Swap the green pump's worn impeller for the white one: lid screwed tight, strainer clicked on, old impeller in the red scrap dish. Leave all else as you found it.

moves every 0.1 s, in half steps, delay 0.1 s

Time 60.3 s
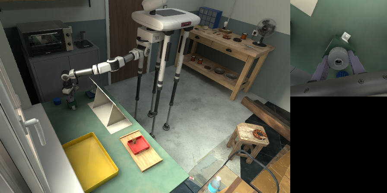C537 R367745547500600500486500401046e452671573

R500502500500608500500
R500502500502608500500
R500502500502608500500
R500502500502608500500
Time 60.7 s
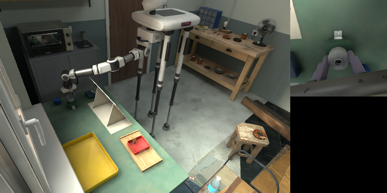C537 R367745547500600500420500440046e452671573

R500502500502608500500
R498502500502610500500
R498502498502610500500
R498502498502608500500
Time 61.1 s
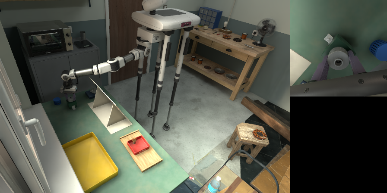C537 R367745547500600500401500517046e452672573

R498502498500608500500
R498502500500610502500
R496502500502610502500
R496502500502608500500
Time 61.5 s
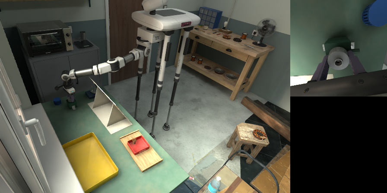C537 R367745547500600500444500583046e452672573

R496502500502608502500
R496502500502610502500
R496502500502610502500
R496502502504608500500
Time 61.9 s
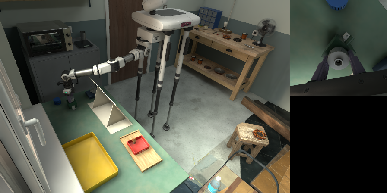C537 R367745547500600499521501598046e453672573

R496502502504608500500
R496502502504610500500
R496502502504610500500
R498502504504608500500
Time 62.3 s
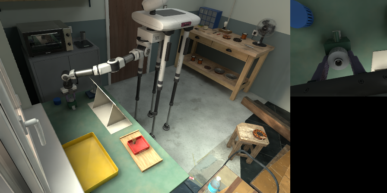C537 R367745547500600499585500552046e453673573

R498502504502608500500
R498502504502610500500
R498502504502610500500
R498502504502610500500
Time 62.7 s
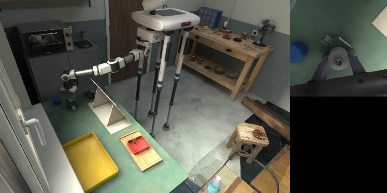C537 R367746547500600500597500475046e453673573

R500502504502608500500
R500502504502602500500
R500500502502564498500
R500500502502524498500
